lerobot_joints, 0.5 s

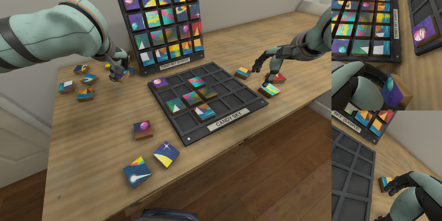R joints 92 82 -50 109 102 -95 79, 603 -267 86, 0 -1 -100, 100 0 0, 61, tips 12 2 104, 18 76 106, 3 76 106. L joints 109 72 -68 113 96 -101 75, 602 200 85, 10 33 -94, -96 29 0, 45, tips 13 -9 105, 18 -66 105, 3 -66 106. Torso joints 98. Base. Head 4 32. Camera 256 9 333, 61 6 -79, 7 -100 -2
{"right_j1.pos": 91.7, "right_j2.pos": 81.9, "right_j3.pos": -50.0, "right_j4.pos": 108.8, "right_j5.pos": 102.0, "right_j6.pos": -94.8, "right_j7.pos": 78.7, "right_grip.pos": 76, "right_thumb_x.pos": 12.5, "right_thumb_y.pos": 2.3, "right_thumb_z.pos": 104.5, "right_index_x.pos": 18.1, "right_index_y.pos": 76.1, "right_index_z.pos": 105.6, "right_middle_x.pos": 3.2, "right_middle_y.pos": 76.1, "right_middle_z.pos": 105.5, "left_j1.pos": 108.9, "left_j2.pos": 71.6, "left_j3.pos": -68.4, "left_j4.pos": 112.6, "left_j5.pos": 96.4, "left_j6.pos": -100.8, "left_j7.pos": 74.9, "left_grip.pos": 56, "left_thumb_x.pos": 12.9, "left_thumb_y.pos": -8.7, "left_thumb_z.pos": 104.6, "left_index_x.pos": 17.9, "left_index_y.pos": -66.0, "left_index_z.pos": 105.5, "left_middle_x.pos": 3.0, "left_middle_y.pos": -66.3, "left_middle_z.pos": 105.6, "t1.pos": 97.9, "forward.pos": 0.0, "left.pos": 0.0, "turn_left.pos": 0.0, "pan.pos": 4.3, "tilt.pos": 32.4}

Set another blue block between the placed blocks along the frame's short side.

{"right_j1.pos": 91.5, "right_j2.pos": 82.1, "right_j3.pos": -50.0, "right_j4.pos": 108.7, "right_j5.pos": 102.0, "right_j6.pos": -94.6, "right_j7.pos": 78.4, "right_grip.pos": 76, "right_thumb_x.pos": 12.6, "right_thumb_y.pos": 1.9, "right_thumb_z.pos": 104.4, "right_index_x.pos": 18.1, "right_index_y.pos": 76.4, "right_index_z.pos": 105.6, "right_middle_x.pos": 3.3, "right_middle_y.pos": 76.3, "right_middle_z.pos": 105.6, "left_j1.pos": 109.0, "left_j2.pos": 71.4, "left_j3.pos": -68.5, "left_j4.pos": 112.5, "left_j5.pos": 96.4, "left_j6.pos": -101.0, "left_j7.pos": 75.1, "left_grip.pos": 37, "left_thumb_x.pos": 13.7, "left_thumb_y.pos": -26.6, "left_thumb_z.pos": 102.6, "left_index_x.pos": 17.7, "left_index_y.pos": -55.5, "left_index_z.pos": 104.1, "left_middle_x.pos": 3.1, "left_middle_y.pos": -59.1, "left_middle_z.pos": 104.2, "t1.pos": 97.9, "forward.pos": -4.0, "left.pos": 42.1, "turn_left.pos": -4.7, "pan.pos": 4.3, "tilt.pos": 32.3}
